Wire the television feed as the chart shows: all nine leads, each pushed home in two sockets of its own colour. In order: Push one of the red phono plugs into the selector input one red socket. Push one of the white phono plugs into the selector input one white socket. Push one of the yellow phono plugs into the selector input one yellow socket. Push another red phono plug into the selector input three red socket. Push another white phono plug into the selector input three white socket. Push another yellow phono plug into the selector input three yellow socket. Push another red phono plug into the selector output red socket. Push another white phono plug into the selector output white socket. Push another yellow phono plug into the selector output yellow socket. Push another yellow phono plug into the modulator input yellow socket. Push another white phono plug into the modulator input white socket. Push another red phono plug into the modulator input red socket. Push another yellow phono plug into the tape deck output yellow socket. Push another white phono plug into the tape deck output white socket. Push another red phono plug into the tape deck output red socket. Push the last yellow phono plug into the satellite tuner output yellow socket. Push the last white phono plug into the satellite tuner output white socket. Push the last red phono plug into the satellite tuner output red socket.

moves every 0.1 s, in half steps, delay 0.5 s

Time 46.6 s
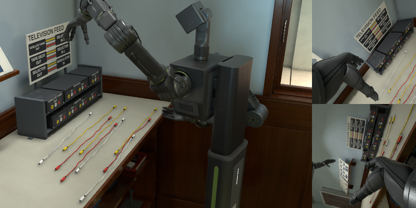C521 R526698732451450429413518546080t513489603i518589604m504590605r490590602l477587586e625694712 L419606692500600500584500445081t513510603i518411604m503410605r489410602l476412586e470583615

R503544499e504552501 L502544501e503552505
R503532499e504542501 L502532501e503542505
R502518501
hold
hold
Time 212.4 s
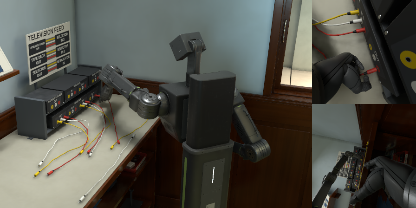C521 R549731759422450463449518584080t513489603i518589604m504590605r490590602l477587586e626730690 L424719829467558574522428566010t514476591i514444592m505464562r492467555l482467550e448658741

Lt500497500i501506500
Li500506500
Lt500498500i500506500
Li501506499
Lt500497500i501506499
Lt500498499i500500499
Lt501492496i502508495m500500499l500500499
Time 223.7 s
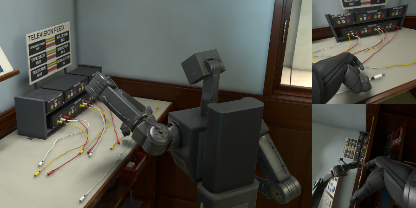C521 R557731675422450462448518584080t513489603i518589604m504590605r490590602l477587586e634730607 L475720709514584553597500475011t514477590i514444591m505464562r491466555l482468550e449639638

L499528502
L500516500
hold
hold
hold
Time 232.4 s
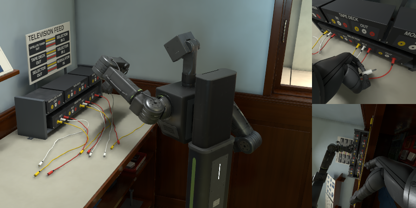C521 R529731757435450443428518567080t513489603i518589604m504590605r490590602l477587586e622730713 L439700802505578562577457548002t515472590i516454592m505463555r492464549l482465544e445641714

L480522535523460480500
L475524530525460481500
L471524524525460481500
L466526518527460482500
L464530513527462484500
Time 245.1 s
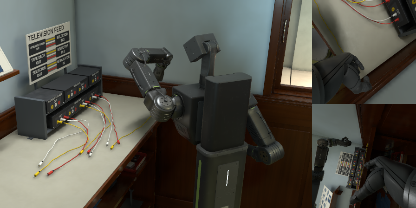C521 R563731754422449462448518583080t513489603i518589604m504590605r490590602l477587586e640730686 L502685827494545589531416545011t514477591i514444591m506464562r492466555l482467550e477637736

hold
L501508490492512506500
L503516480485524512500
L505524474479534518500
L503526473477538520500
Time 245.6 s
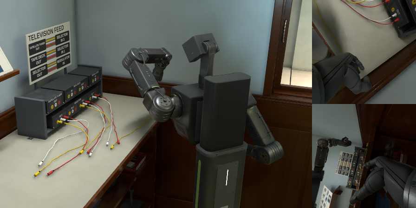C521 R563731754422450462448518583080t513489603i518589604m504590605r490590602l477587586e640730686 L501685827494545589530416545011t514477591i514444591m506464562r492466555l482467550e477637736

L503526473476538521500
L503526473478538522500
L505526474479538525500
L504528476481538525500
L504528476483538526500
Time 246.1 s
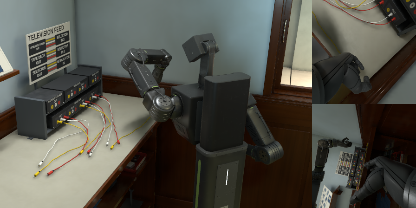C521 R563731754422450462448518583080t513489603i518589604m504590605r490590602l477587586e640730686 L502688824502552585542422546011t514477591i514444591m506464562r492466555l482467550e476637736

L506528477485538527500
L506528477486538529500
L506528477486538529500
L506530477488540530500
L505530479490538530500
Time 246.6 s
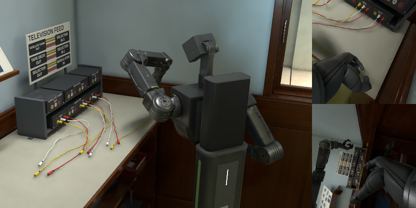C521 R563731754422450462448518583080t513489603i518589604m504590605r490590602l477587586e640730686 L503694819514566574566438542011t514477591i514444591m506464562r492466555l482467550e475638735

L505530479492538531500
L505532479494538530500
L505532480496538530500e510492501
L505532480498538531500
L506532483498538531500
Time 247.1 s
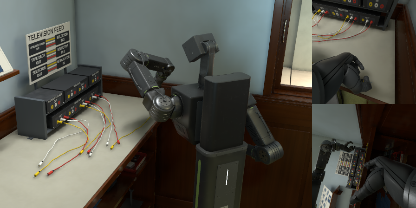C521 R563731754422450462448518583080t513489603i518589604m504590605r490590602l477587586e640730686 L504701814518576563587457526011t514477591i514444591m506464562r492466555l482467550e475638736

L506534483500538532500
L506538483502538532500
L503540484502538530500
L504542487503528522500
L501540490
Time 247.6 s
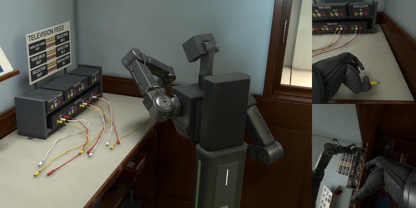C521 R563731754422450462448518583080t513489603i518589604m504590605r490590602l477587586e640730686 L505708811517581555598479501011t514477591i514444591m506464562r492466555l482467550e477636736

L500528494503506505500
hold
hold
L501500498
hold
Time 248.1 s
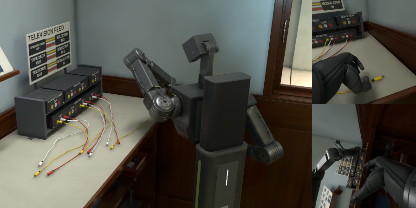C521 R563731754422450462448518583080t513489603i518589604m504590605r490590602l477587586e640730686 L506716808514584553597499477011t514477591i514444591m506464562r492466555l482467550e479637737

hold
L504508514e499518510
L509518530e497540520
L511528544498500499500
L512536546
L509540535
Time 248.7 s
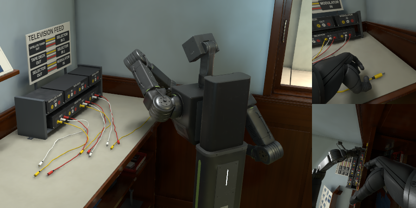C521 R563731754422450462448518583080t513489603i518589604m504590605r490590602l477587586e640730686 L506719808513584553597500476011t514477591i514444591m506464562r492466555l482467550e479639738

L506542521
L501536509
L499528502
L501516498
L501508498
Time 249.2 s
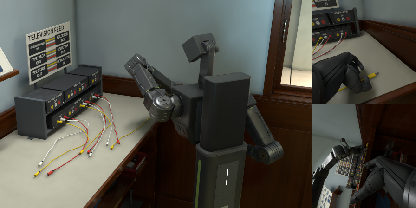C521 R563731754422450462448518583080t513489603i518589604m504590605r490590602l477587586e640730686 L508724815513584552597500476011t514477591i514444591m506464562r492466555l482467550e480645742

hold
hold
Lt500498500i500502500
Lt500496500i501504500
hold
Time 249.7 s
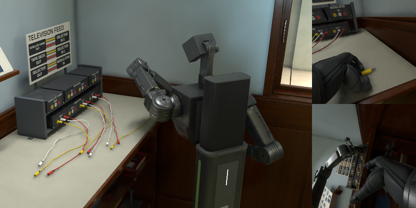C521 R563731754422450462448518583080t513489603i518589604m504590605r490590602l477587586e640730686 L508730817513584552597500476010t515477591i514444591m506464562r492466555l482467550e482651745

Li500504500
Lt499498500i500504500
Lt499498500i500504500
Lt499498500i500504501
Lt499497500i500504501
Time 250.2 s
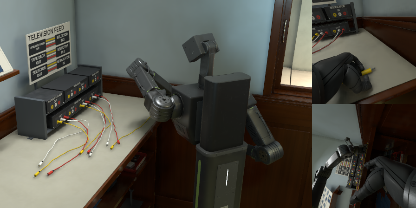C521 R563731754422450462448518583080t513489603i518589604m504590605r490590602l477587586e640730687 L508730817513584552597500475007t515475590i515447591m506464562r492466555l482467550e482651745

Lt499500500i500501500
Lt500496498i501504498m500500498r500500498l500500498
Lt500495498i501505498m500500497
Lr500500497
Lm500500497l500500498
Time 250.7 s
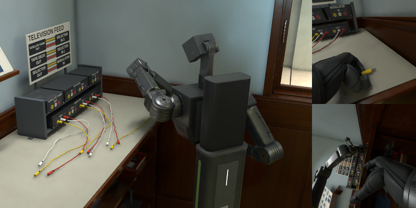C521 R563731754422450462448518583080t513489603i518589604m504590605r490590602l477587586e640730687 L508730817513584552597500476002t515472590i515451592m506464562r492466555l482467550e482651745

hold
Lm500500497r500500498l501500498
hold
Lm500500497r500500498l500499498
L499498497
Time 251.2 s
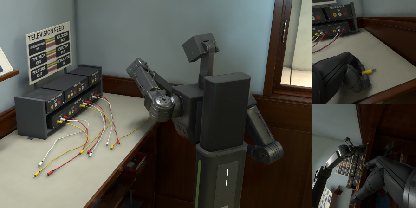C521 R563731754422450462448518583080t513489603i518589604m504590605r490590602l477587586e640730687 L508730817513584552597500476001t515472590i516453591m506463559r492466553l482467548e482651745

L499490497m500499498r500500498
L501482498
L501476498r499499499l500499499
L499466497500498500500t500497499i500503498m500500501
L492454497m500501502r500499501l500500501
L480442495499490496500m500501503r500500501
L464434494498480489500
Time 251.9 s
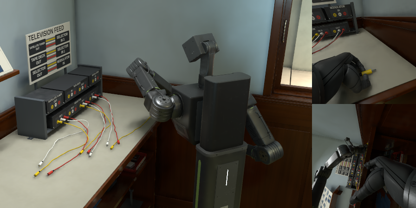C521 R563731754422450462448518583080t513489603i518589604m504590605r490590602l477587586e640730687 L508730817513584552597500476001t515472590i516453592m506463554r492466550l482466545e482651745

L448434493497468484500
L434442490496462480500
L427454490497458478500
L422464488497456478500
L418472487498456476500
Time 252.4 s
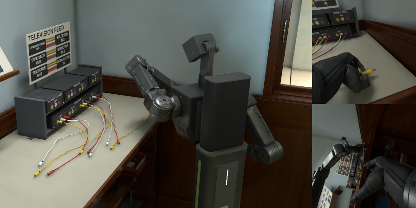C521 R563731754422450462448518583080t513489603i518589604m504590605r490590602l477587586e640730686 L506722816513584552598499479001t515472591i515452592m506463556r492465550l482466545e480647743

L416476486499456477500e467494474
L416482486501456477500e477484473
L414484486503456478500e479486476
L415486488505456479500e474496476
L414490486505456479500e468506476
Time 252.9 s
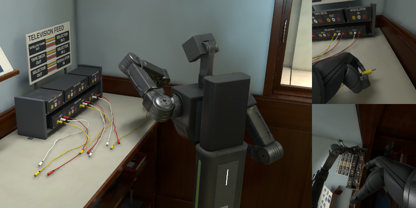C521 R563731754422450462448518583080t513489603i518589604m504590605r490590602l477587586e640730686 L492711815510584554598484506001t515472591i515452592m506464557r492465550l482466545e473642737

L413492488507456479500
L414494486509456480500
L413494488509456480500
L413496488511456480500
L415496488513456481500t501496498i501504498
